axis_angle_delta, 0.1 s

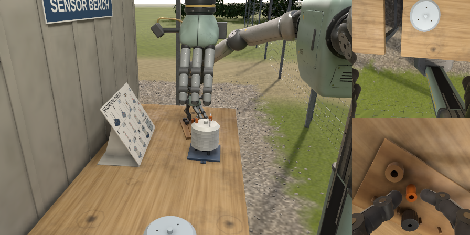R 536 -578 38, -2 3 -100, -80 61 3, 22, tips 0 -21 145, 23 98 133, 0 19 146, -23 102 129. L 448 351 496, 0 0 -100, 0 -100 0, 126, tips 0 76 145, 23 -74 147, 0 -74 147, -23 -74 147. Base. Camera 409 933 660, 14 -92 -38, -99 -15 0

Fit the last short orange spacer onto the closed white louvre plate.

right position: -0.1 0.0 -0.1; gripper: 2.1; thumb: 0.0 0.1 0.0; index: 0.0 0.5 -0.5; middle: 0.0 -0.2 0.0; ring: 0.0 0.0 0.0
left position: 0.0 0.0 0.0; rotation: -0.91 0.41 0.03 0.1
base: 0.0 0.0 0.0
